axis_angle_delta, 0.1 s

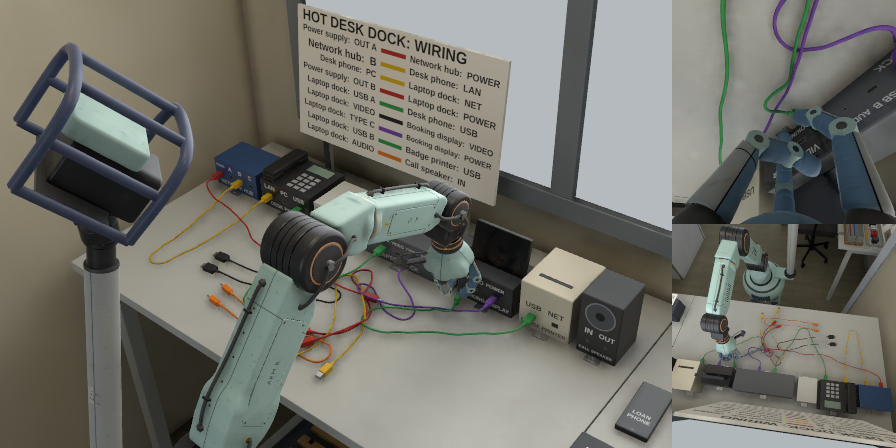R 597 -17 56, 19 5 -98, 95 26 20, 31, tips 0 29 102, 18 10 146, -18 11 146. Base. Camera -501 -759 1179, 59 56 -58, 65 -76 -7

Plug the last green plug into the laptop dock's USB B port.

position: 0.9 0.0 -0.3; rotation: 0.32 -0.94 -0.08 3.6; gripper: 3.0; thumb: 0.0 0.0 0.1; index: 0.1 0.1 0.0; middle: 0.0 0.0 0.0
